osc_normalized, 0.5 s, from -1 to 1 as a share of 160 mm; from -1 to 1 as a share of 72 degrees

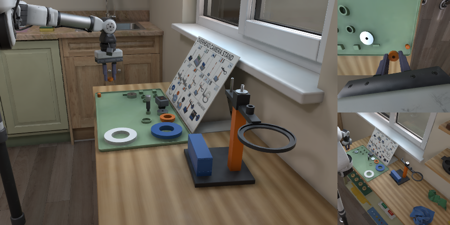R 438 563 91, -1 0 -100, -91 -41 0, 26. Base. Camera 630 -788 492, 5 92 -39, 100 -5 1

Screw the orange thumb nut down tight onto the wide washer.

[0.311, -0.479, 0.386, 0.000, 0.000, 0.000, 1.00, 0.000, 0.000, 0.000]
